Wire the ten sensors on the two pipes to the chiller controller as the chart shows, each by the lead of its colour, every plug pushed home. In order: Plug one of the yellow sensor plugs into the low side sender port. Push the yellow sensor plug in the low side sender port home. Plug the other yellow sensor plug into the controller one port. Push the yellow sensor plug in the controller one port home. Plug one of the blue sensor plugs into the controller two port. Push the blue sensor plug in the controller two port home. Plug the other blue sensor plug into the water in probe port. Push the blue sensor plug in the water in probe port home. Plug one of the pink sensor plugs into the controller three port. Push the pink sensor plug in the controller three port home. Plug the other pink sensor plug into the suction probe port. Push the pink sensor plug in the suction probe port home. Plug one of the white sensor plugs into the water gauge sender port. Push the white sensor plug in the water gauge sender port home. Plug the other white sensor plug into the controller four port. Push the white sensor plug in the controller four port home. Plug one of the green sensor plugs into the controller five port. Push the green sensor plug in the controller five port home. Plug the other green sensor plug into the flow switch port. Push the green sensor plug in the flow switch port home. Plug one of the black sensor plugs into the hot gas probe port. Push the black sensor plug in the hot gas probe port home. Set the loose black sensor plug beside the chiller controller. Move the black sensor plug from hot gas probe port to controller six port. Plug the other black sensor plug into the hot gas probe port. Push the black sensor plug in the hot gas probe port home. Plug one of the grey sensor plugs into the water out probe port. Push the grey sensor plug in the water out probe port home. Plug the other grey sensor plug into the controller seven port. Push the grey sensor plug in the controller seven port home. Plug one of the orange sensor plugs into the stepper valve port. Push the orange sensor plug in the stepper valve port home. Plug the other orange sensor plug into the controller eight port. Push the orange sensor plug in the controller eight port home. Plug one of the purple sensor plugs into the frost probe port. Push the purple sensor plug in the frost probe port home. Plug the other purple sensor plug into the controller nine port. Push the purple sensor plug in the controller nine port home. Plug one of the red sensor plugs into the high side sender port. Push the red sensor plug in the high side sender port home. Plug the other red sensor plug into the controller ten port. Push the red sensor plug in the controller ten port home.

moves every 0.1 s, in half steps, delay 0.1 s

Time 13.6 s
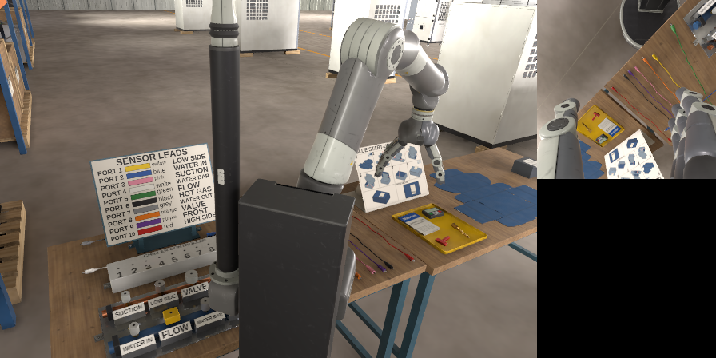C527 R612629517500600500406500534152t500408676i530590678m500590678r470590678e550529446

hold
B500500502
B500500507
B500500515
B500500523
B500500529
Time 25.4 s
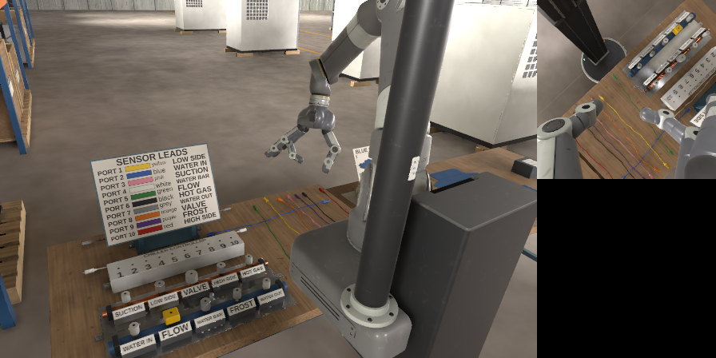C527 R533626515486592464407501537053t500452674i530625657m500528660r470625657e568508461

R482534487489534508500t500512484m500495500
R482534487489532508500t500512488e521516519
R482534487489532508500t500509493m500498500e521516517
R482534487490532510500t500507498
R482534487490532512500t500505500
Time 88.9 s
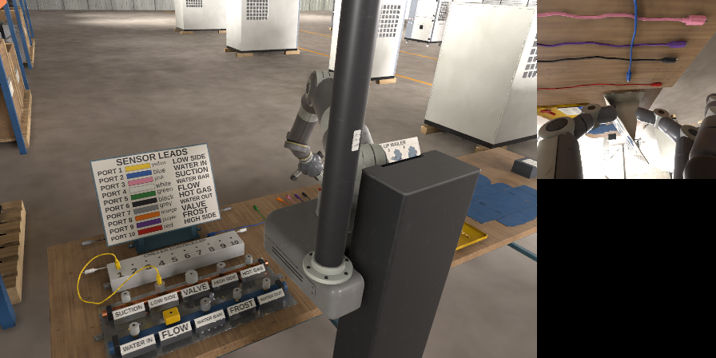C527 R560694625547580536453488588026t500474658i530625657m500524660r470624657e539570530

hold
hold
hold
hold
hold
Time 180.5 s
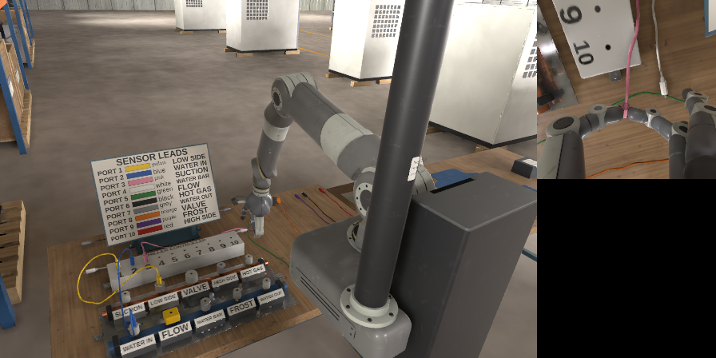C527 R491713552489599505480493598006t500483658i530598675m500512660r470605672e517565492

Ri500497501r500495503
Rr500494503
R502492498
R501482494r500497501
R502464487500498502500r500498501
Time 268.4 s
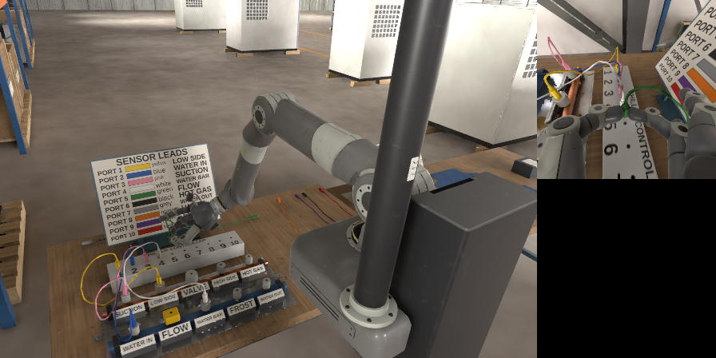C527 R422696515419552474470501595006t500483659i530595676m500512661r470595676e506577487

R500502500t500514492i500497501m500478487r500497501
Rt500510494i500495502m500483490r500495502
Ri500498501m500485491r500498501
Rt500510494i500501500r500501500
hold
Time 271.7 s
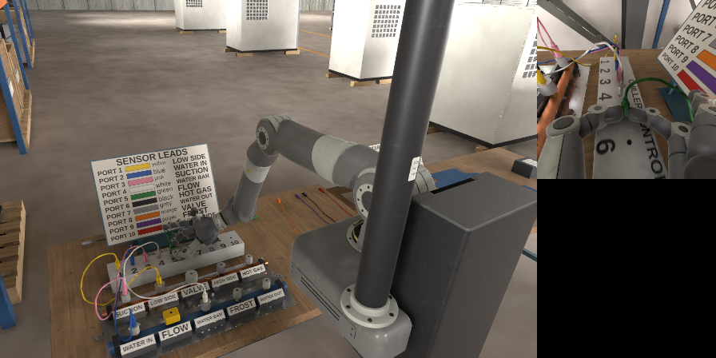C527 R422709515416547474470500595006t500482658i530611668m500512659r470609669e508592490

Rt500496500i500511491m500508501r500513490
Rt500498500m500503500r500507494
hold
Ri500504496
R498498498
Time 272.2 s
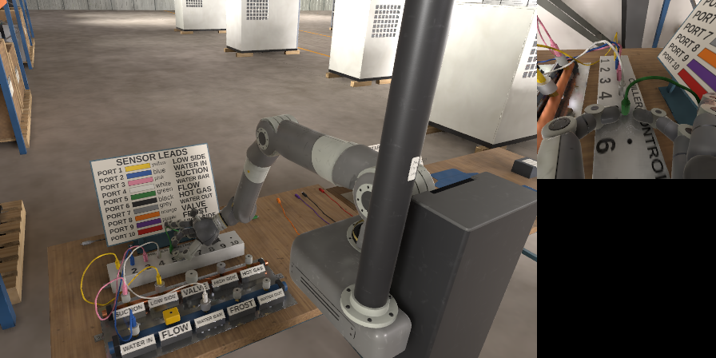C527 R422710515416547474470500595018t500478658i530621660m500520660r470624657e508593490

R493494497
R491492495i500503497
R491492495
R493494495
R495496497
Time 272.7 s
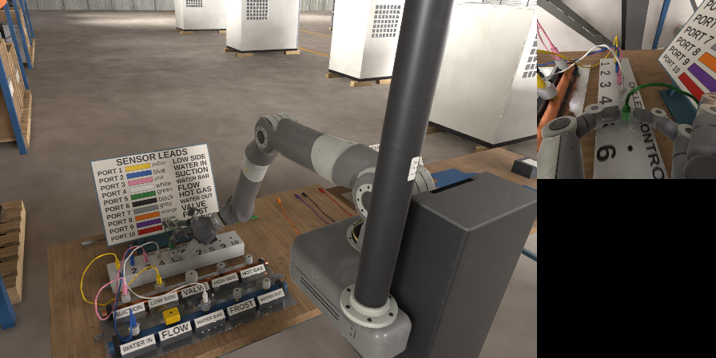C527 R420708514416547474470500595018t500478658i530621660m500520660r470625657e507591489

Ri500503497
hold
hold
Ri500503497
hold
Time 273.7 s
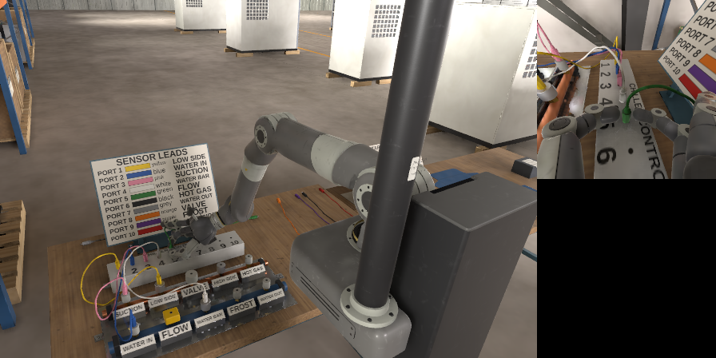C527 R420708514416547474470500595018t500478658i530617663m500520660r470625657e507591489

Ri500507494
Rt500504500m500499500
Rt500504497i500499501m500491495r500498501
Rt500510493i500495504m500481489r500495504
Rt500515490i500491507m500473483r500493506
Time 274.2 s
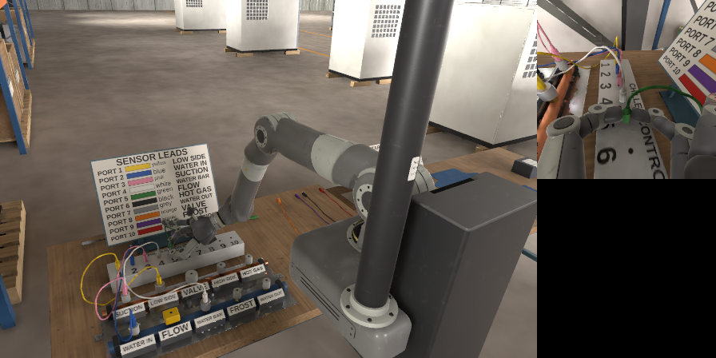C527 R420708514416547474470500595008t500483657i530623659m500515659r470622659e507591489

Ri500492507r500492506
R500500500i500492506r500492506
R502504502t500515492i500492506r500492506
R502508502i500492505r500492505
R502516500i500492505r500492505
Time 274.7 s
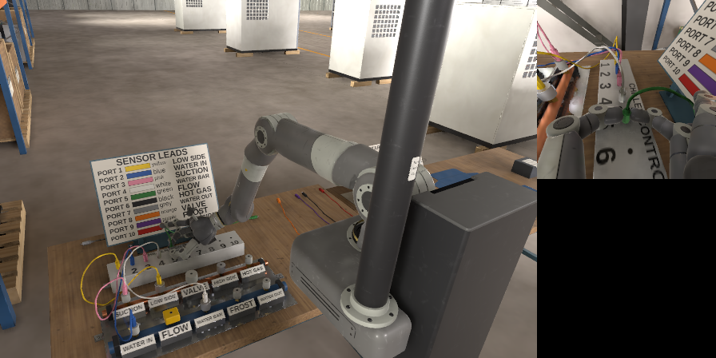C527 R420708514416547474470500595007t500484656i530611668m500514659r470612667e507591489

R502520500i500492505r500492505
R504522499i500492504r500492505
R504522499i500494503r500492505
hold
Ri500495502
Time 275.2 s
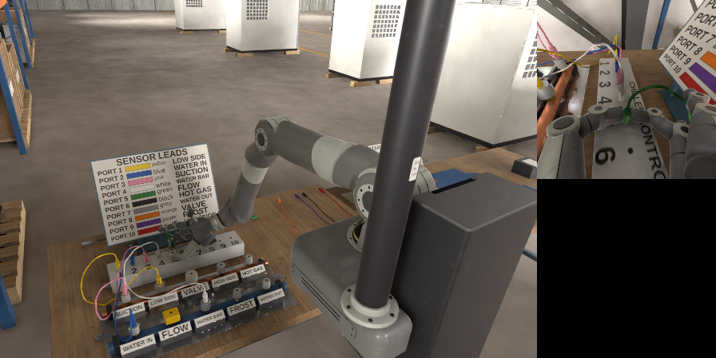C527 R420709514416547474470499595007t500484656i530600674m500514659r470600674e507593489

hold
hold
hold
R504508499
R504502499
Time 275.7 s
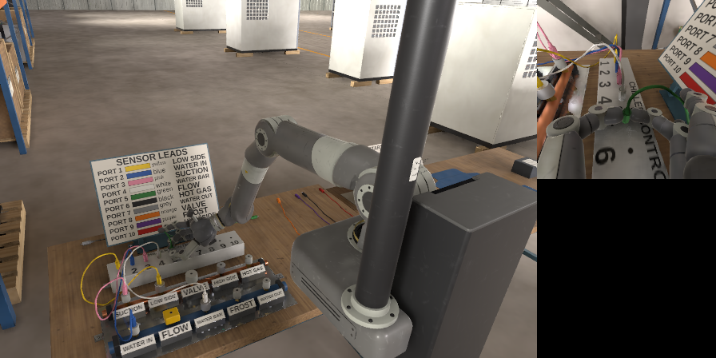C527 R420709514416547474470499595007t500484656i530596676m500514659r470598676e507593489

R502500500
R502498500
R502496502
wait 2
Rt500513493i500502499m500477486r500503498
Rt500504497i500513493m500489493r500512493
Rt500494501i500523486m500504499r500520487
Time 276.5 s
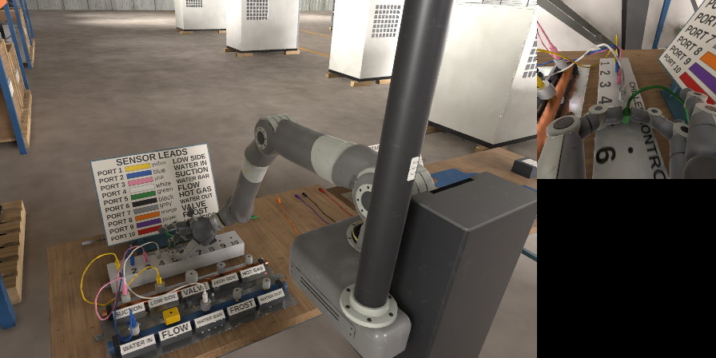C527 R420709514416547474470500595007t500484657i530596676m500514659r470598675e507592489

Rt500490502i500521487m500509501
Rt500490502i500515489m500510501r500514490
R502500498t500493501i500510492r500510492
Rt500497500i500506495m500503501r500507494
Rt500500499
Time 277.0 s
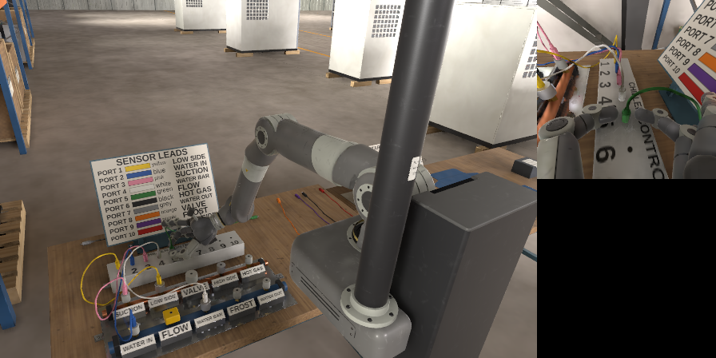C527 R420709514416547474470500595026t500474658i530621660m500523660r470621660e507592490

R502498500t500501500m500499500
R506492501r500502498
R514482502
R522472500500500498500e500464500
R535460492497500492500
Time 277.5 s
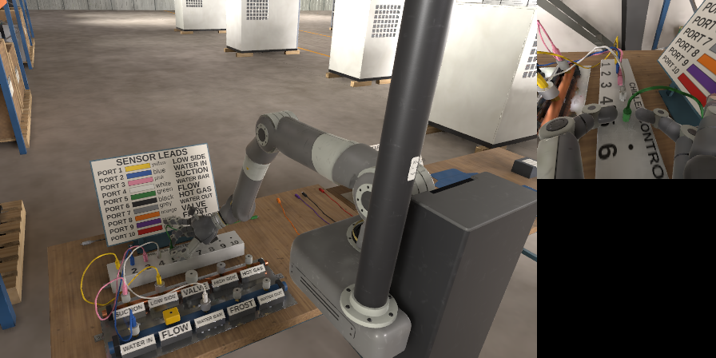C527 R422707514416547474470500595026t500474658i530625657m500523660r470623659e508589490

R545450478491498485500
R553448465488498480500
R559450453485496474500
R563458453487494472500
R563470467491492469500
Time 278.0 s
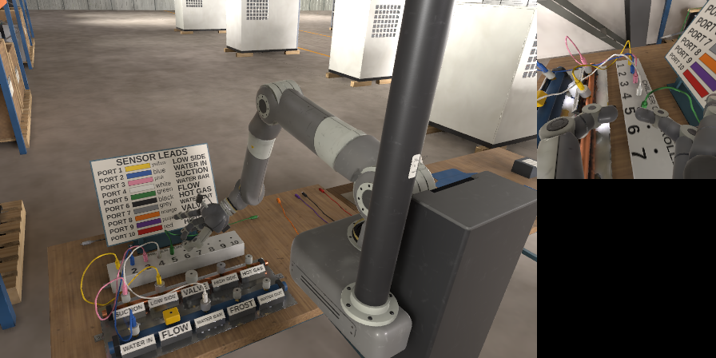C527 R435694507424557469471512595025t500475658i530625657m500523660r470623659e508567487

R561480490495488470500
R558486517503484471500
R558490541509482472500e481482473
R556492555515482471500
R553492560518482473500
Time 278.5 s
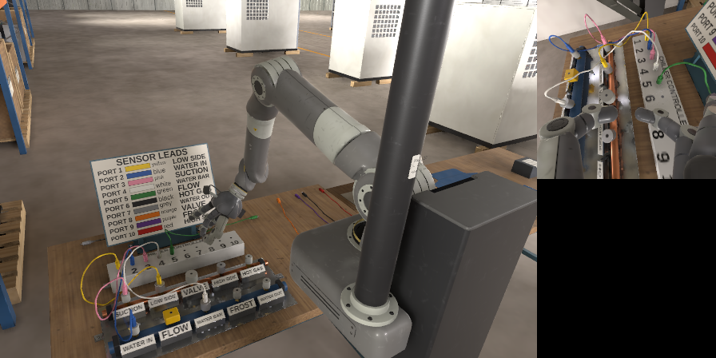C527 R453689507445575463466520592025t500475658i530625657m500523660r470623659e504554479

R554490564520482472500
R556494566522482472500
R554494564522482474500
R554494564522484474500
R554496566524484474500e474508480
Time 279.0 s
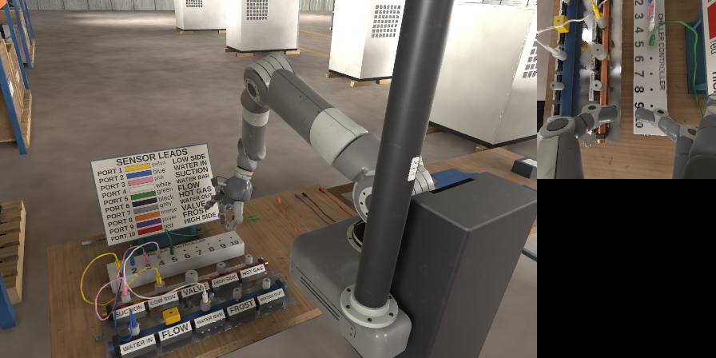C527 R469687524471592472455513589025t500475658i530625657m500523660r470623659e501553475

R554496566524484474500
R552496566526484473500
R550500569526486475500
R549502571526486475500
R545506573528486475500
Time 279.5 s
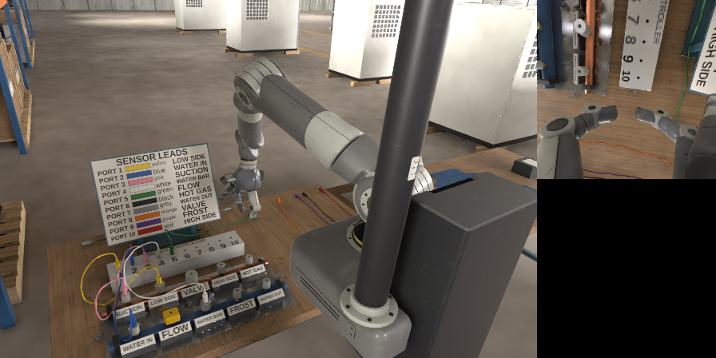C527 R486686545499600494445505583025t500475658i530625657m500523660r470623659e494557471

R537510577529486477500
R528516578530488477500e467554487
R520522582530488477500e465568486
R506528580531488479500
R496534582531488480500
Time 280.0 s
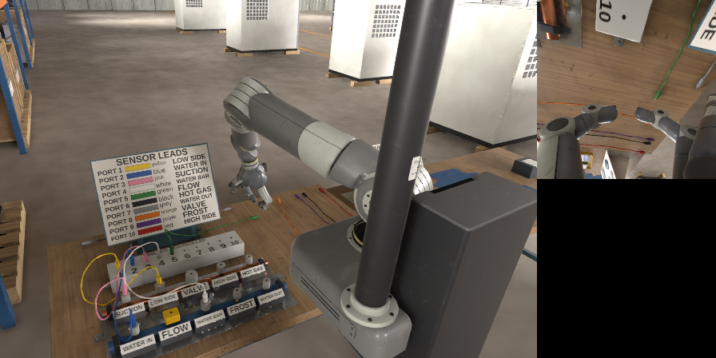C527 R494689565518597518436498577025t500475658i530625657m500523660r470623659e489569470

R487540581533488480500
R483544580533490480500
R478542573530492485500
R477538565524492488500
R482532550517492491500
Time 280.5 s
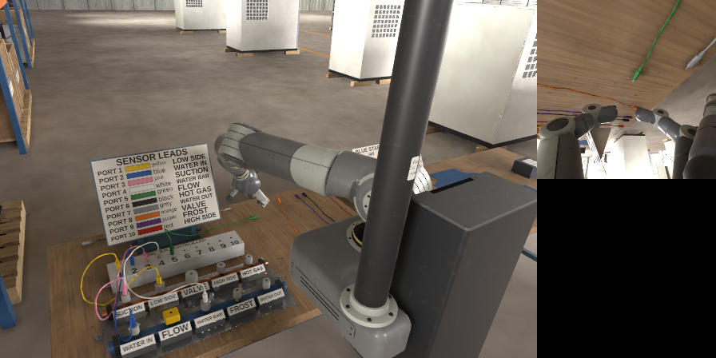C527 R491700589533582546429490569025t500475658i530625657m500523660r470623659e488601471

R487524531511494496500
R491512516
hold
R498502502
hold
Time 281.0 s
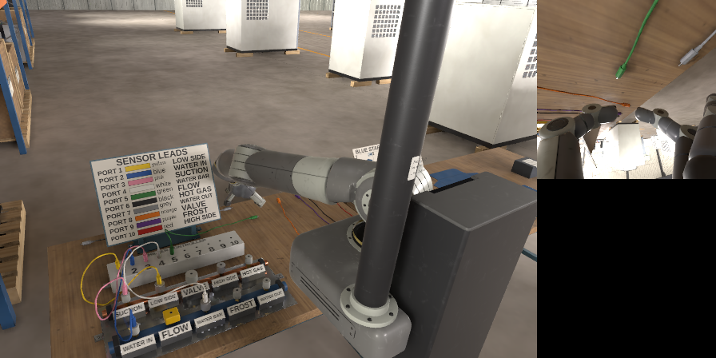C527 R489704595534578552426487567025t500475658i530625657m500523660r470623659e491608473

R500502500
hold
hold
hold
hold
Re503488508
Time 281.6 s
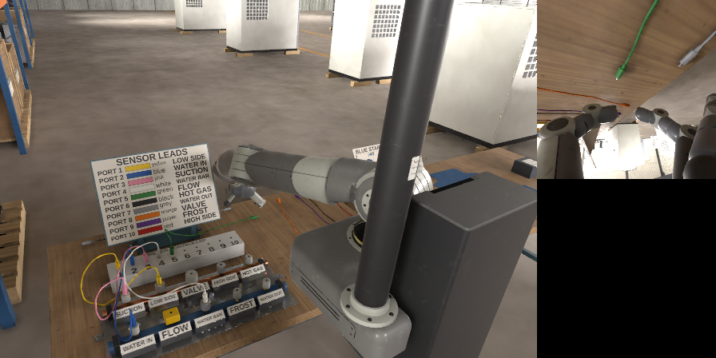C527 R489704596534578553426487566025t500475658i530625657m500523660r470623659e491608473

Re506480513
Re509478515
Re509484515
Re508484511
Re511482514
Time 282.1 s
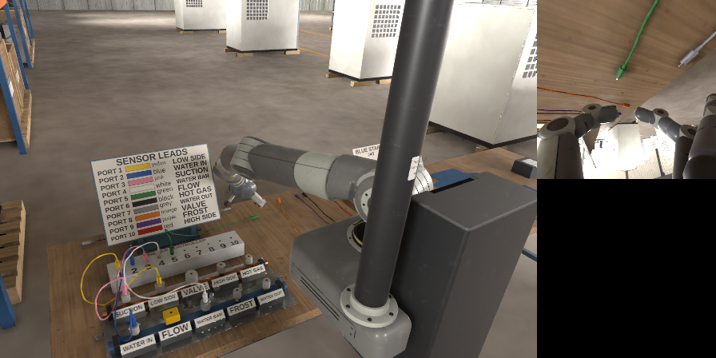C527 R489704596534578553426487566025t500475658i530625657m500523660r470623659e493604476

Re510484512
Re510486512
Re513486514
R500502500e513490514
R504512501
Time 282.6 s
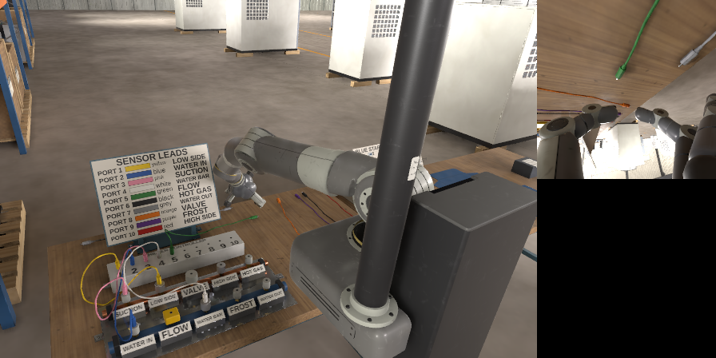C527 R489704596534578553426487566025t500475658i530625657m500523660r470623659e495599480

R509524503
R513542504500502500500
R515554508
R515562508
R511558504
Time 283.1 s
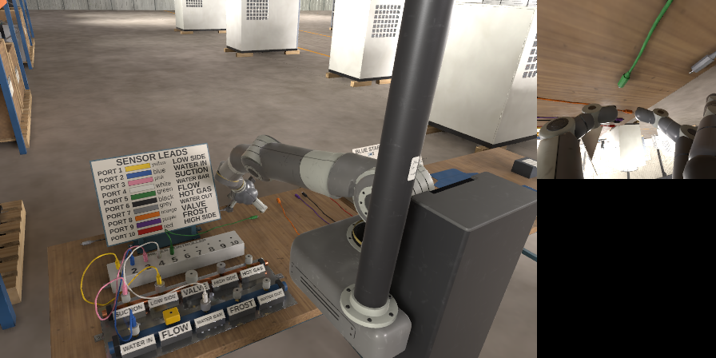C527 R491713596534578552427487567025t500475658i530625657m500523660r470623659e500608482

R504546501502500500500
R496532501
R487520496
R485512494500500502500
R484508491e522534498
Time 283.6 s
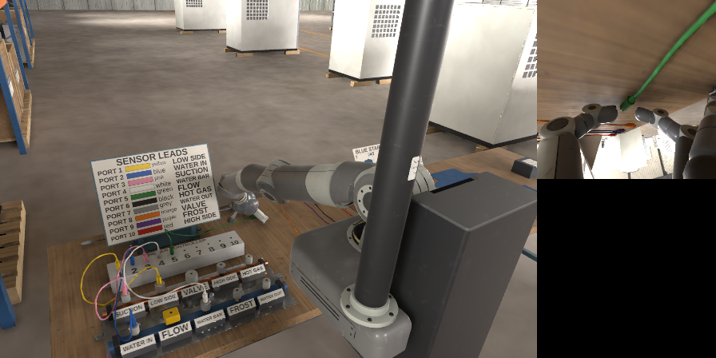C527 R491724597535578553427487567025t500475658i530626656m500523660r470623659e510625484

R488506490e518528497
R492506491e508516497
R495506493i500498502e502506498
Rt500499500
Ri500498501
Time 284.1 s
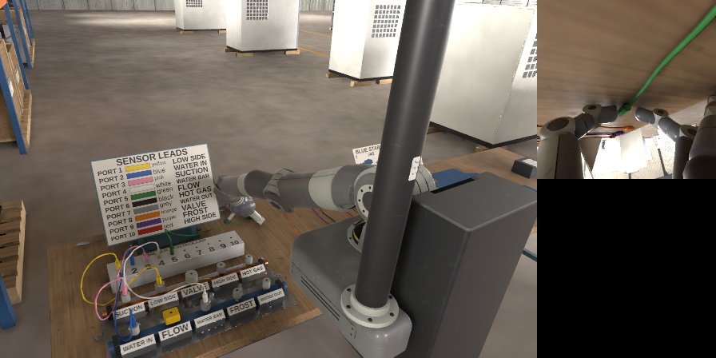C527 R489724595534578553428486568025t500475658i530626656m500523660r470623659e514631483

Ri500498502
Ri500497503
Rt500498501i500496503
Ri500502498
Rt500498502
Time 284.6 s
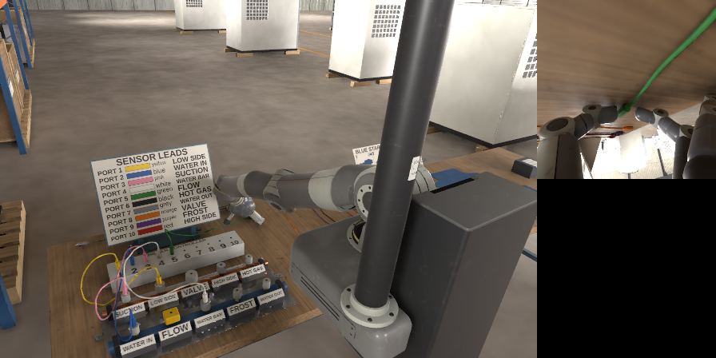C527 R488725595534578553427486567025t500475657i530622659m500523660r470623659e514631483

Ri500503497
Ri500502498
hold
hold
Rt500501502m500496500r500502498
Rt500504501m500495500
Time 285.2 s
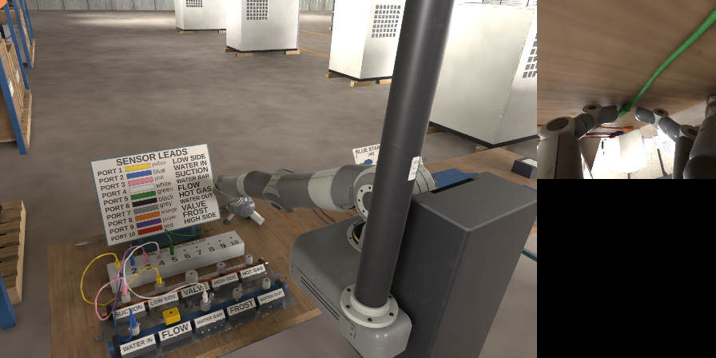C527 R488725595534578553427487567025t500475657i530625657m500523660r470623659e514631483

Rm500495500
Rt500504500m500495499
R500504500t500503500m500495499
Rt500503500m500495500
Rt500503500m500495500
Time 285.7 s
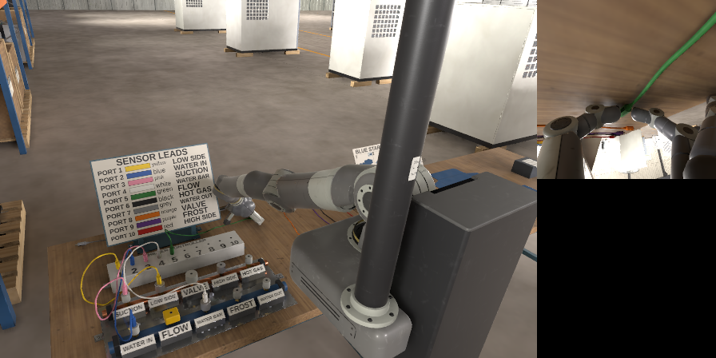C527 R488725595534578552427487567014t500480657i530625657m500516660r470622660e514631483

Rt500503500m500499500
Rt500503498i500497502m500492496r500501499
Rt500509495i500493506m500484490r500498502
Rt500514491i500493506m500476483r500494505
Ri500492506m500478485r500492506
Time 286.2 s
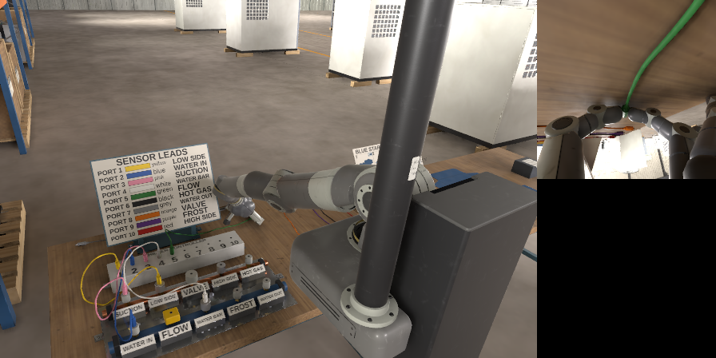C527 R488725595534578553427486567007t500482657i530624657m500512659r470621661e514631483

Rt500517490i500492506m500476484r500492506
R502502500i500492506m500475484r500494504e484484499
R502498500i500492505r500498501e471470497
R502494500i500492505e473468498
R502488502i500492505r500502498e478470500
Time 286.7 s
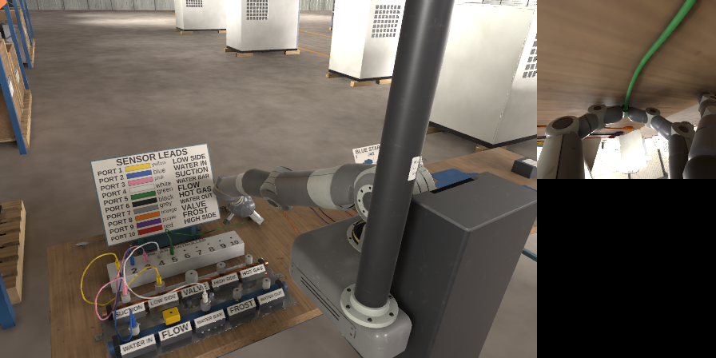C527 R488725595534578553427486567006t500482658i530615664m500512660r470606672e512628483

R500482502i500492505e473464498
R500476500t500516490i500493504m500477485r500504497
R500468498t500513492i500492504m500482488r500504498
R500466498t500509494i500492504m500487492r500503498
R502474500t500508495m500489494r500504498
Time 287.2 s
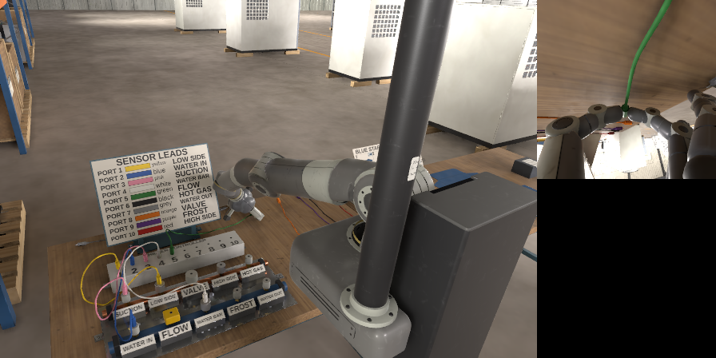C527 R488719595534578553427486567006t500482658i530603671m500512660r470602674e503617482

R502484500i500496503r500503498
R500492500i500497502r500501499
Ri500496502r500501499
hold
R502500500
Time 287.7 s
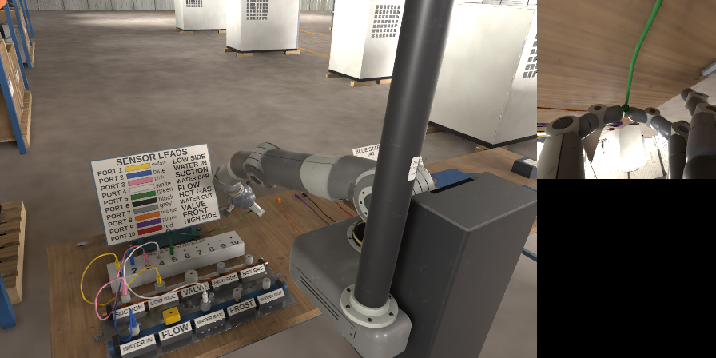C527 R488715595534578553427486567006t500482658i530596675m500512660r470602674e501611482

hold
hold
R502494489
R508486478498500500500
R512476465494498503500
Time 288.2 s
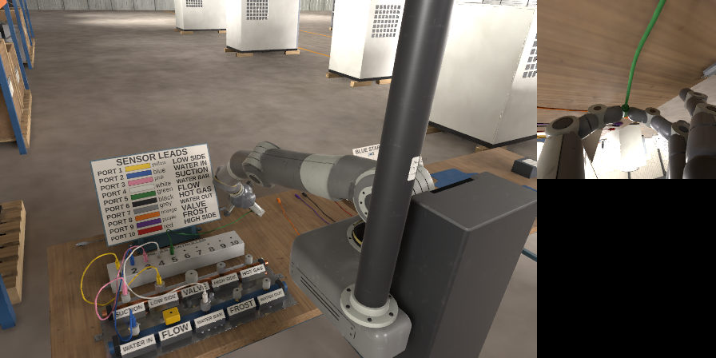C527 R489715595534578552427487567006t500482658i530595676m500512660r470602674e499609481

R517470457493496505500
R518460448491496506500t500510494m500486492r500506496
R518452436487494508500t500511493m500483490
R515440431486492511500t500513492m500481488
R508430428484492511500t500514491m500479486r500505497
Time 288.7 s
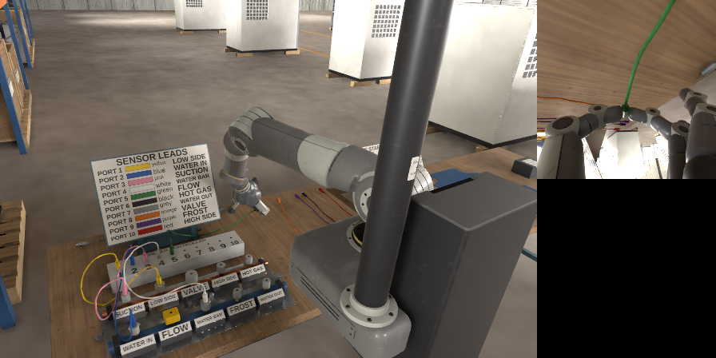C527 R493704579526584548424487564006t500482658i530595676m500512660r470603673e492575475

R500422431480492512500t500516490m500476484
R491418435480492512500t500517489m500475483
R486414442479492510500t500518489m500474483
R478412445477492510500
R474410446478492512500
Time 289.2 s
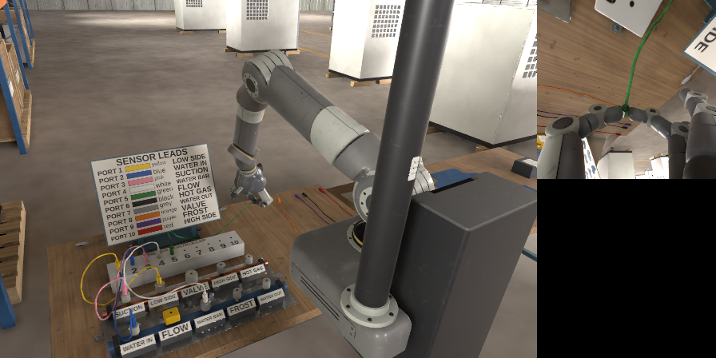C527 R491682560513593535420489559006t500483658i530595676m500512660r470608671e505542472

R473412446480492512500
R468416445479492510500
R464422441477492510500
R461428438477494510500
R458432432477492510500
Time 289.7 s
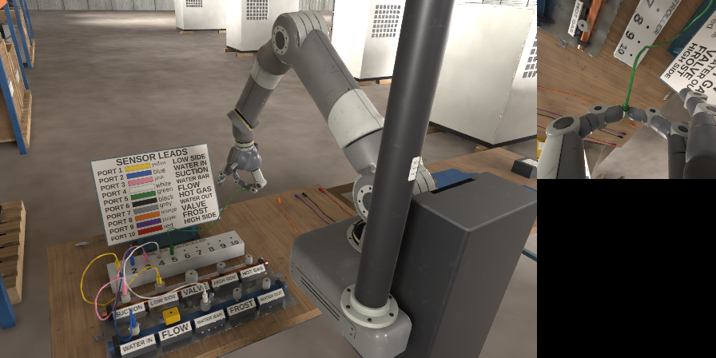C527 R483661545501598520416490554006t500483658i530595676m500512661r470608670e518526468

R455440427477492510500
R453450425477492510500
R450458421477492510500
R449464417477492510500
R447468418477492508500
